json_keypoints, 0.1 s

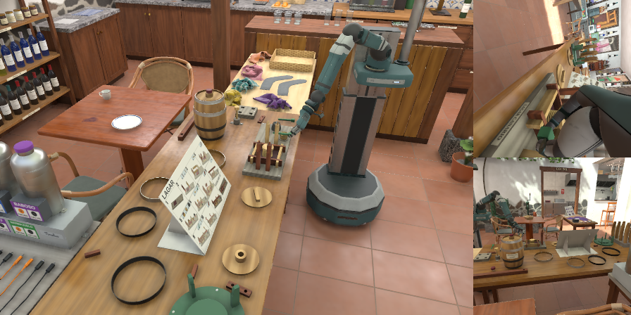R 538 -465 102, -4 -58 -82, 99 -12 4, 7, tips 15 30 124, 16 59 126, 6 44 67. Base. Camera 2135 -518 1049, -81 -12 -57, -15 99 0
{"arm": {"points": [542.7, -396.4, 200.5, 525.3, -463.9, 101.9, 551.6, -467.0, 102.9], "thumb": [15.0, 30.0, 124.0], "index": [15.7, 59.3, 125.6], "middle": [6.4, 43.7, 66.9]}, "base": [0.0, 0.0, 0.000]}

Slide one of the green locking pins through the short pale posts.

{"arm": {"points": [542.4, -402.0, 200.2, 527.8, -470.1, 102.0, 547.7, -472.5, 102.7], "thumb": [15.2, 34.7, 122.9], "index": [16.2, 54.9, 124.3], "middle": [6.3, 43.7, 67.0]}}
